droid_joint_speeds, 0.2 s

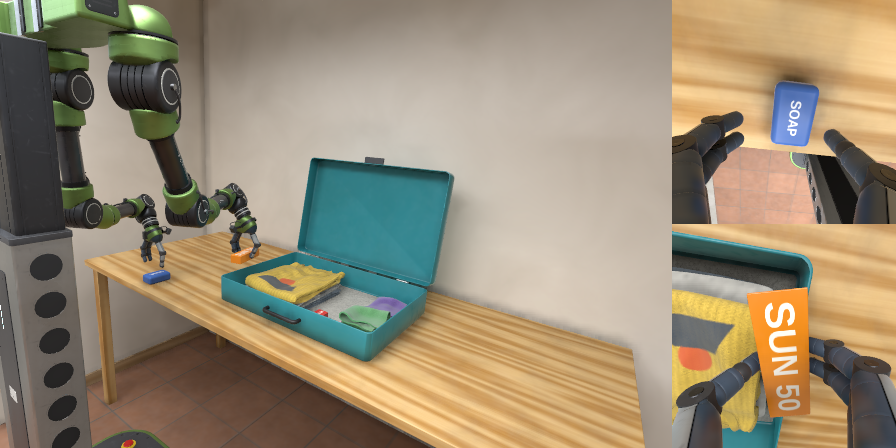R joints -29 24 72 -39 -104 -81, 562 -34 164, 0 0 -100, -23 97 0, 39, tips 0 -28 145, 12 28 146, -12 28 146. L joints 30 -3 93 36 -108 67, 401 332 85, 1 1 -100, 2 -100 -1, 82, tips 0 50 146, 12 -49 146, -12 -49 146. Torso joints 760. Base. Camera -434 -1111 636, 81 54 -23, 56 -82 6

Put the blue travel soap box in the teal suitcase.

[0.17, 0.13, -0.23, 0.07, 0.01, 0.24, 0.80, 0.000, 0.000, 0.000, 0.000, 0.000, 0.000, 0.000, 0.000, 0.000, -0.06, -0.02, -0.03, 0.01, 0.03, 0.02, 0.34, 0.000, 0.000, 0.000, 0.000, 0.000, 0.000, 0.000, 0.000, 0.000, 0.000, 0.000, 0.000, 0.00]
